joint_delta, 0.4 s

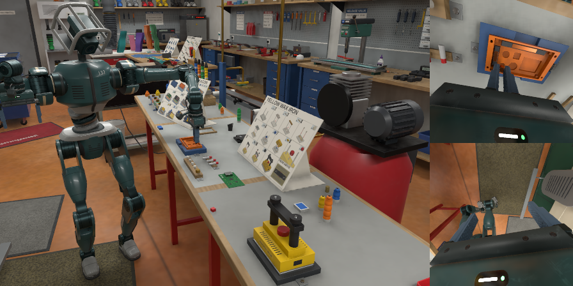R joints 109 75 -86 118 -74 108 -134, 358 -333 232, 0 0 -100, 0 -100 0, 110. L joints 98 57 -110 85 -85 78 -78, 502 367 54, -1 1 -100, -97 25 1, 10. Torso joints 393. Base. Camera 1832 -410 622, -78 52 -36, 56 83 -1

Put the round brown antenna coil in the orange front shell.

L500503500505499500502490 B500500500
